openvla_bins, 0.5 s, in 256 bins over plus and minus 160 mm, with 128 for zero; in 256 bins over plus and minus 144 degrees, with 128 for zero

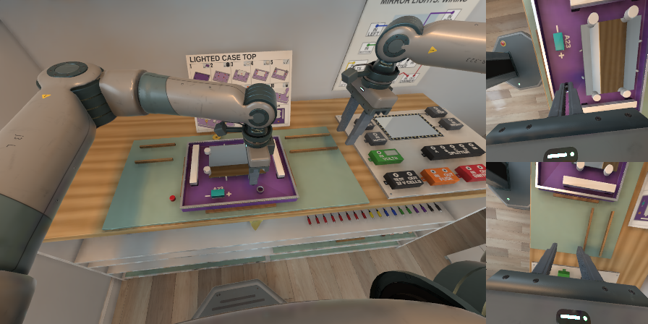R 318 -86 592, 0 63 77, -10 -77 63, 50. L 31 51 590, -1 64 77, -10 -77 63, 8. Base. Camera 576, 0 -63 -77

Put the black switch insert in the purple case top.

128 128 128 128 128 128 101 139 139 139 128 128 128 0 128 128 128
